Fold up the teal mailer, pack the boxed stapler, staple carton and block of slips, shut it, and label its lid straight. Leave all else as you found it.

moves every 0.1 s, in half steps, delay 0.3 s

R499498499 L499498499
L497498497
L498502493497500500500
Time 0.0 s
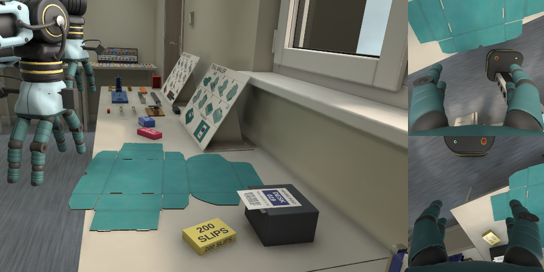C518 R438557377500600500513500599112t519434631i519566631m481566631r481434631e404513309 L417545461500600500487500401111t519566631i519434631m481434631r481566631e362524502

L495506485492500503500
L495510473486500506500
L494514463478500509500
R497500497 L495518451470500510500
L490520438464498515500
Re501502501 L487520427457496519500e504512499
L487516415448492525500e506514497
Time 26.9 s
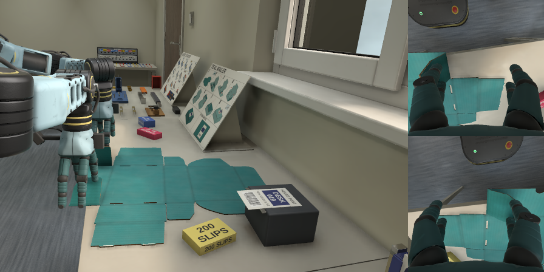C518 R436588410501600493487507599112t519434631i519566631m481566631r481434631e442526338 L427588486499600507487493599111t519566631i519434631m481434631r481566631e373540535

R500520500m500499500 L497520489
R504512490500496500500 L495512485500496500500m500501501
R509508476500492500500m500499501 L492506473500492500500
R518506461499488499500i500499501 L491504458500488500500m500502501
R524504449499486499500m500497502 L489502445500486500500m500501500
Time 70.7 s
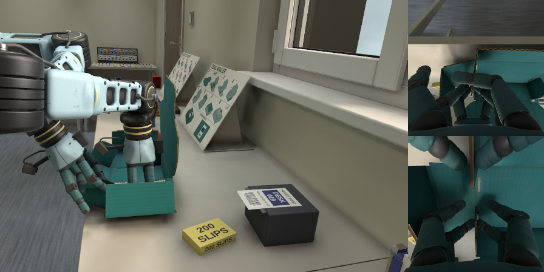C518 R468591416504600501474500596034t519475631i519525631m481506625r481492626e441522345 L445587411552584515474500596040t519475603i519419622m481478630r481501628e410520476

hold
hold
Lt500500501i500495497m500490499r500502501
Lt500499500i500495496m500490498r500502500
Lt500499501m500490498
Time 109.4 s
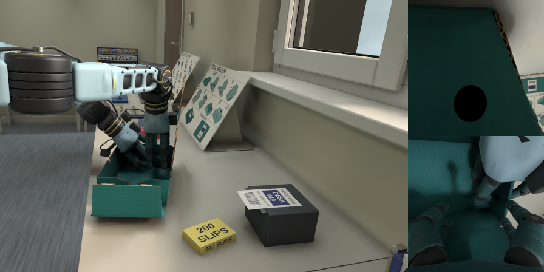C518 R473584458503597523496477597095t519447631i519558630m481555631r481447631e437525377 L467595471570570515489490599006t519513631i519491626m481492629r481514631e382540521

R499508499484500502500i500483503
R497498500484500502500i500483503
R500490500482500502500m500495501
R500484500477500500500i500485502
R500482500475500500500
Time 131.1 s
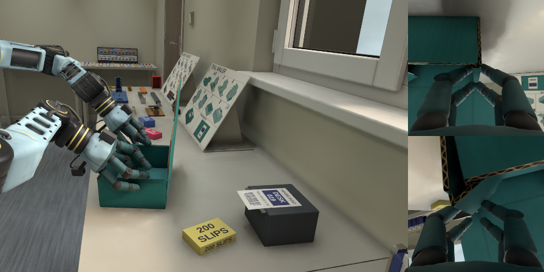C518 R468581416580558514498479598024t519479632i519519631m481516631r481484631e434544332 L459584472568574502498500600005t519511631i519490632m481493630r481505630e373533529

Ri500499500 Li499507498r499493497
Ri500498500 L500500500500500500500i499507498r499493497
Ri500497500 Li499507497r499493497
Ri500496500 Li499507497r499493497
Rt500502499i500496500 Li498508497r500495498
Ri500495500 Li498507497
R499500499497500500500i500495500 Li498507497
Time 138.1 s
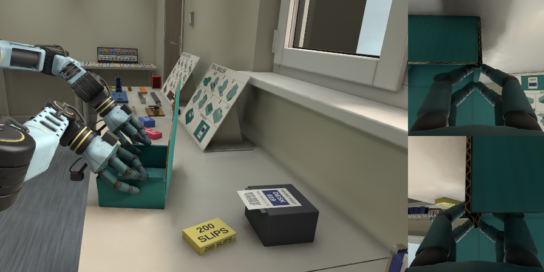C518 R467585416579561502497500600013t518487634i519516630m481503627r481492630e437544340 L459584472568574502498500600005t519512631i519490632m481493630r481506630e373533529

Rt500501500i500508501m500505502r500497501 Li498508497
R500502500499502504500t500503500m500501501 Li498508497
R500508500496504510500r500501500 Li498508497
R503518500495504514500i500501500m500499500 Li498508497
R503526500492502517500i500499500r500501500 Li498508497
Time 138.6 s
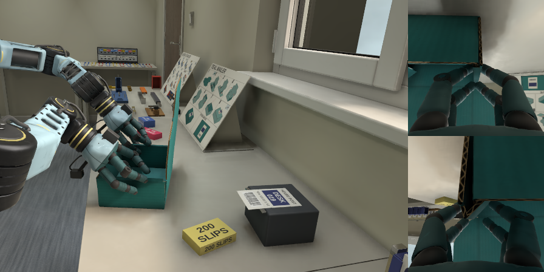C518 R467584416579562502497500600036t518479631i519531630m481521630r481478631e437543340 L459584472568574502498500600005t519512631i519490632m481493630r481506631e373533529

R501530499492500514500i500498500r500501500 Li498508497
R500528500492498511500i500496500r500501500 Li498508497
R500522500494498506500i500496500m500499500r500501500 Li498508497
Ri500495500r500501500 Li498508497
R499506499497498500500 Li498508497
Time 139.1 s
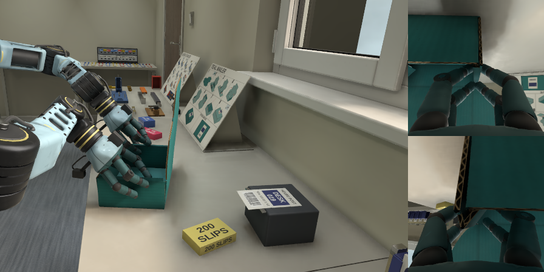C518 R467587416573569498498504600036t518480631i519533631m481520631r481479631e437544342 L459584472568574502498500600005t519512631i519490632m481493630r481506631e373533529

Ri500496500 Li498508497
R499500499i500496500 Li498508497
R499500499500500500500 Li498508497
Rt500505500i500499500m500496501r500505500 Li498508497
Li498508497
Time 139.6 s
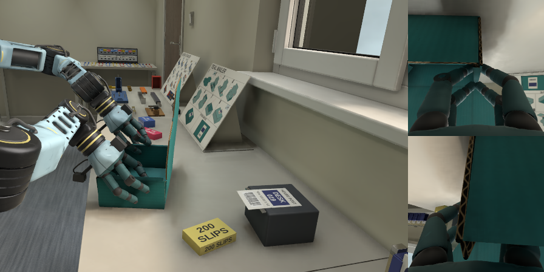C518 R467590416571570497497507600032t518480631i519529631m481519631r481481631e437545342 L459584472568574502498500600005t519512631i519490632m481493630r481506631e373533529

Rt500505500i500500499m500496500 Li498508497
Rt500505500m500495500r500505500 Li498508497
Rt500505500m500499500r500505500 Li498508497
Rt500505500i500500501r500500501 Li498508497
Rt500504498i500491499m500490496r500508497 Li498508497
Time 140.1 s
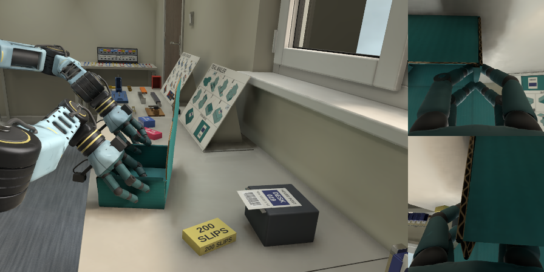C518 R467590416571570497497507600027t518485631i519529631m481516631r481485631e437545342 L459584472568574502498500600005t519512631i519490632m481493630r481506631e373533529

Rt500513493i500476493m500475488r500522489 Li498507497
Rt500521487i500464484m500464478r500533479 Li498507497
Rt500521487i500465484m500464477r500534477 Li498507497
Ri500470485r500532478 Lt500496498i498507497
Rt501519489i500471486r500531479 Li498507497
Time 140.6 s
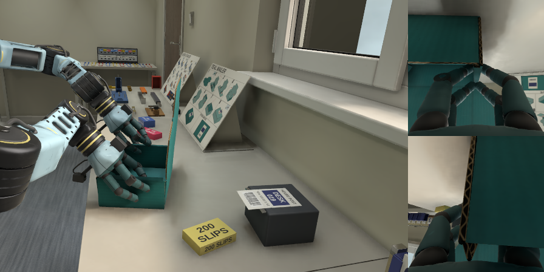C518 R467590416571570497497507600019t518490630i519525631m481514631r481488631e437545342 L459584472568574502498500600005t519512631i519490632m481493630r481506631e373533529

Rm500465477 Li498507498
Rt500518490 Li498507498
Li498507498
Li498507497
Li498506497
Lt500498499i499503499m500502499r500497499
L499498499t500501500i500499500m500499500r500501500
L499494499t500502500i500498500m500497500r500503500
L499490499t500504500i500495500m500496500r500505500
L497480497500500503500t500511500i500487500m500487500r500516500
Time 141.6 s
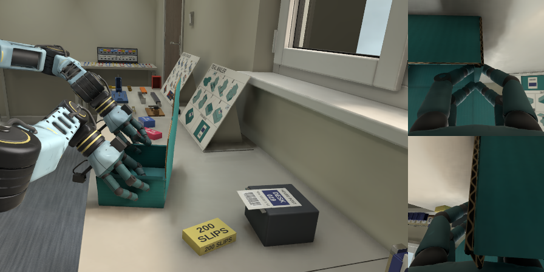C518 R467590416571570497497507600013t518492629i519521630m481513630r481490629e437545342 L459584472568574502498500600006t519513631i519490631m481493630r481506631e372533529

L494468497500500506500t500525499i500477499m500476500r500527500
L497452489499502513500t500532499i500468499m500467500r500534500
R499502499 L504438476496504521500t500528500i500469499m500467500r500533500
R499506499 L520434453492504537500t500515500
R500510497 L537438427487504551500
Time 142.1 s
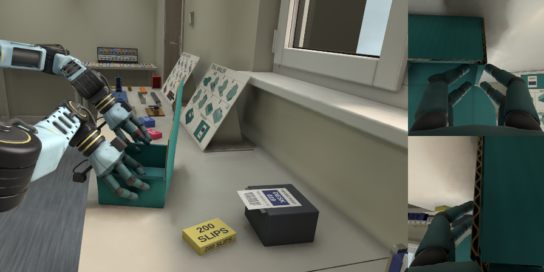C518 R468590416571570497497507600012t518493628i519521630m481513630r481490629e437545342 L459582472567575501498500600032t519526631i519478632m481480631r481521631e373532529

R500512497 L549454403483504558500
R500514497t501517491i500471485m500465476r500531480 L553474384481506560500i500498500
R500514497 L549498375480506556500
R500514497t501516492i500471486m500466478 L544520370480508550500
L536536379482506541500e575508370
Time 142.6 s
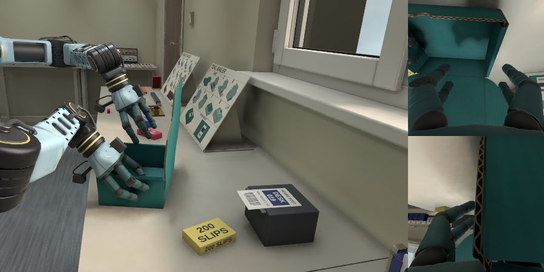C518 R467591416571570497497507600011t518493628i519521630m481513630r481491629e437545342 L463570462545589495499506600088t519553631i519448631m481448631r481553631e386525520

Rt500517490i500471485e501498499 L530544393487506534500e556514376
L521544420491504524500
L513536449496502516500
L507528473499500507500
hold
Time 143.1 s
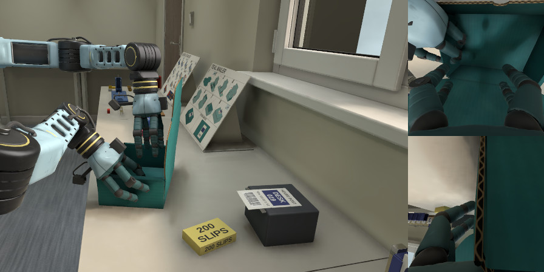C518 R467591416572569497497507600010t518494628i519520629m481512630r481491629e437546342 L471574437510598482500518598089t519553631i519447631m481448631r481553631e406526494

hold
hold
hold
hold
hold
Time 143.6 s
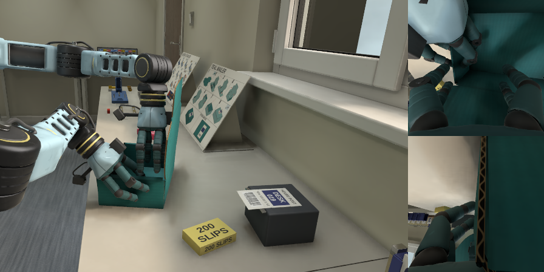C518 R467591416572569497497507600010t518494628i519520629m481513630r481491629e437544342 L473579429503598480500520598089t519553631i519447631m481448631r481553631e408528484

L500500503
L501500504
hold
L501500501
hold
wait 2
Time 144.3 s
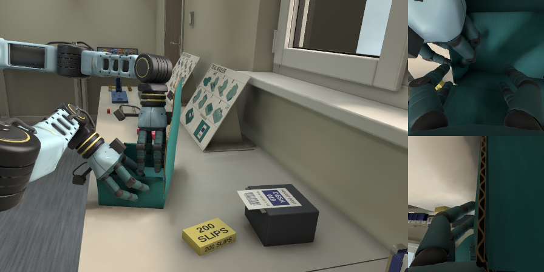C518 R467591416572569498497507600010t518494628i519520629m481513630r481491629e437544342 L473579430503598480500520598089t519553631i519447631m481448631r481553631e408528484

L500506500500502503500
L501512501501504504500
L501518501
L500520503
L500518503501502501500
L500516506
L500516506
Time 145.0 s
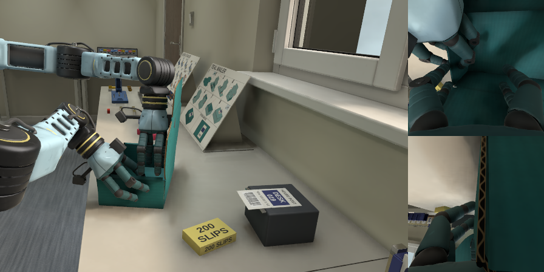C518 R467591416572569497497507600009t518494627i519520629m481513630r481491629e437544342 L473581430501598480501520598089t519553631i519447631m481448631r481553631e409529483

L500520506
L500522506
L499524504i500504501m500502501
L500526503i500506502
L499526501i500508502m500504502
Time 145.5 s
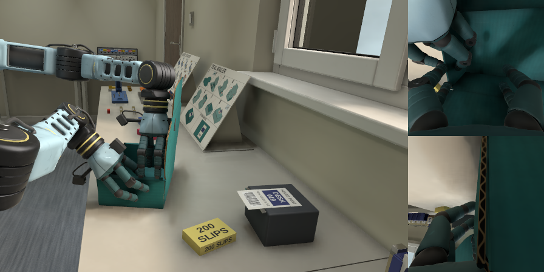C518 R467591416572569497497507600008t518494627i519519629m481512630r481492629e437544342 L473583431501598479502521598093t519553631i519443630m481445630r481553631e409530483

Li500509503m500506502
Ri500474486 Li500511503
Li500512503m500508503
Li500514503m500509503
Li500515504m500509503
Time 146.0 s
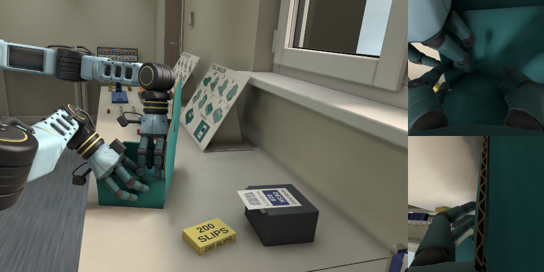C518 R467592416572569497497507600007t518495627i519518629m481512630r481492629e437544342 L473584432501597477502523597096t519553631i519441629m481442630r481553631e408531484

Li500512503
Li500513503m500510502
Lm500511502
R499510501 L500520500i500514502m500511502
R500508500 L500514500m500512502
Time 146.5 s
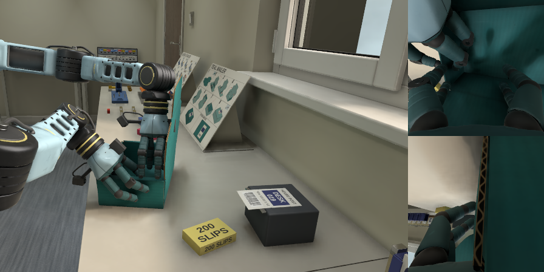C518 R467592416572569497497507600007t518495627i519518629m481512630r481492629e437545342 L473584432501597476502524597093t519553631i519444631m481444631r481553631e408531484

R500504500 L499508499i500514502
R500500500 L499500499i500514502m500512502
R499498499 L499496499
hold
R500498497 L499498501
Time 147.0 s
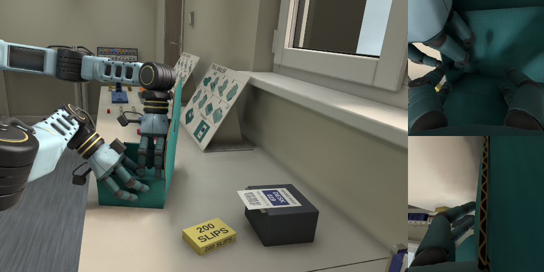C518 R467592416572570497497507600006t518495627i519518629m481512630r481492628e437544342 L473583431501597477502523597090t519553631i519446631m481446631r481553631e408531484

hold
Lm500507500
Li500509501
Li500508501m500506500
Li500507501m500505500
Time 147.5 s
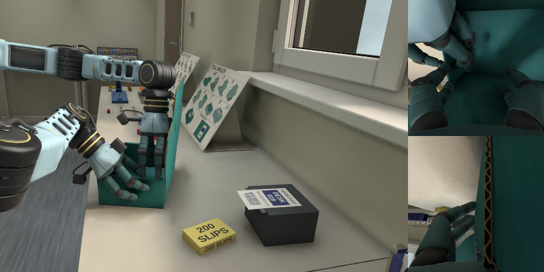C518 R468591416571570497497507600006t518495627i519518629m481512630r481493628e437544342 L474582431500598479502521598087t519553631i519450632m481449632r481553631e408530483

hold
Li500506501m500504501
Rt501515492i500474487m500466477
Li500506501m500503501
Rt501513494i500494502m500487496 Li500505501
Ri500490498m500487494 Lm500503500
R499498499i500487496m500485493r500527481 Li500504500m500502500
Rt500509495i500484495m500482492r500524483 Li500503500
Ri500485496 Li500502500m500501500
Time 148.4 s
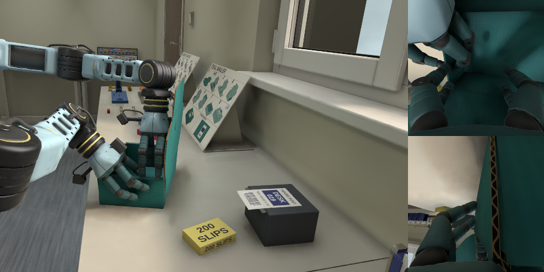C518 R468591416571570497497507600007t518498627i519521631m481515631r481494628e437544342 L474582431500598480501520598087t519553631i519450632m481449632r481553631e408530483

Rm500482493r500523484 Li500501500m500501500
Ri500486497 Lm500499500
Li500501500
Li500499500
Lm500499500
Lm500499500
Li500499500m500498500
Li500498500
hold
Li500498500m500498500
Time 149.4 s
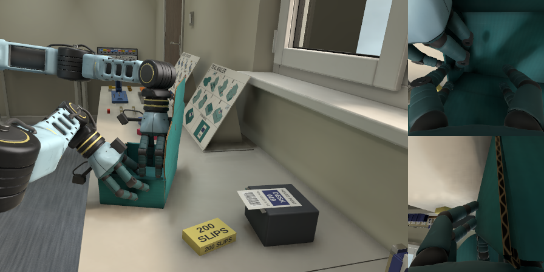C518 R468591416571571498497507600007t518499627i519522632m481516631r481496628e437544342 L474582431500598480502520598087t519553631i519449631m481449631r481553631e408530483

Rt500504498i500493499m500491497r500512493 L499504499i500497499
R497498503500504500500t500499500i500499500m500501500r500501500 L499508499
R497498506500506500500t500498500i500502500m500502500r500498500 L497510497
R496498510501508499500m500502500 L497516497i500497500m500499500
R496500510501510501500 L497518497
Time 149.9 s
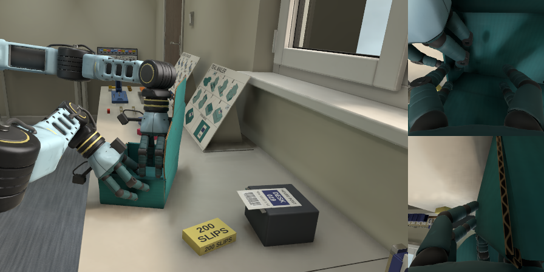C518 R468591416571571498497507600009t518498627i519523632m481517631r481495628e437544342 L474582432500598480502520598088t519553631i519448631m481447631r481553631e408530483

R493500510503510503500m500499500 L499522499
R487500510503508508500m500498500 L499522499
R479500510505506518500t500505498r500506498 L499522499m500504501
R475504509505504530500t500507497r500508497 Li500503501m500506501
R476510508505502538500t500509496m500499500r500510496 Li500505502m500507502
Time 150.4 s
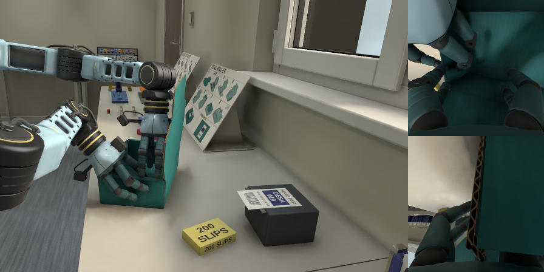C518 R467591417570571494504506600018t518492629i519526632m481518631r481488630e437545344 L474583431500598478502522598093t519553631i519444630m481443630r481553631e408531484

R483512506505500538500t500510495i500498499r500511495 Li500506502m500509502
R489514506505500535500t501511494r500512494 Li500506502m500510502
R493514507502500527500t501512494r500512494 Li500507502m500511502
Rt501512494r500512495 Li500508503m500511503
Rt501512494i500499501m500498500r500512495 Li500508503m500512503
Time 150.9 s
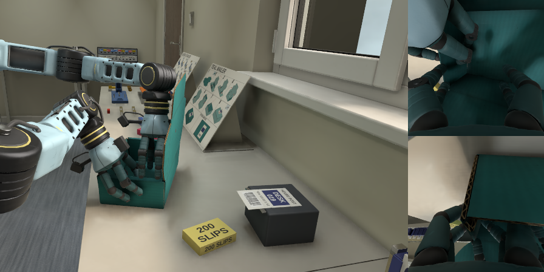C518 R463592417554584494505504600017t517491629i519525632m481517632r481488630e437546344 L474584431500597477502523597094t519553631i519443630m481442630r481553631e408531484

R495504509501498504500i500496501 Lm500512502
Rt501510494i500495500m500497499r500511495 Li500507503
Ri500495500 Lm500513502
Ri500495500
Rt500510495m500497499 Li500506502m500513502
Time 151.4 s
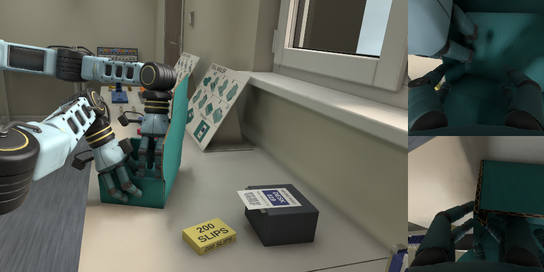C518 R463594417546589494505504600011t518496627i519523632m481517632r481492628e437546344 L474583431500597476502524597090t519553631i519446631m481444631r481553631e408531484

Ri500495499 Li500506502
Ri500495499r500510496 Lm500513502
Rt500502499i500497498r500504500
Rt500486506i500487497m500486495r500509498 Lm500513501
Rt500478507
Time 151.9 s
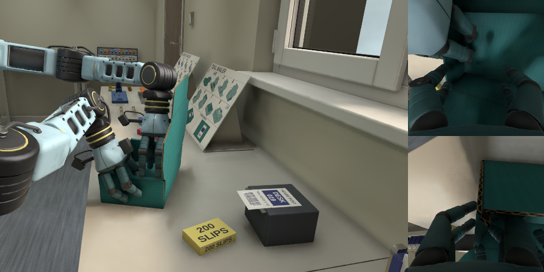C518 R463594417546589494505504600008t518496627i519521633m481517632r481493627e437546344 L474583431500597476502524597089t519553631i519448631m481446631r481553631e408531484

Rt501476506m500489496r500512495 Li500505502
Rt500497500i500495498m500494497r500514493 Li500505502m500514501
Rt500510498i500496499m500495498r500515493
Rt500513497 Li500504502
hold
